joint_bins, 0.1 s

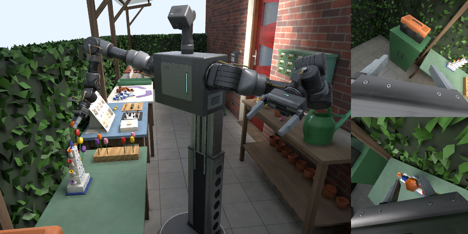R joints -51 128 -24 112 35 -13 -60, 491 -508 379, 68 18 -71, 6 -98 -20, 50. L joints 110 136 -66 138 -65 27 -80, 251 524 618, 81 -23 -54, -21 -97 10, 110. Torso joints 930. Base. Camera 900 811 890, -64 -68 -35, -72 69 -2

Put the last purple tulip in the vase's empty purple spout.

138 127 118 133 129 130 125 116 128 128 128 128 128 128 128 255 128 128 128 128
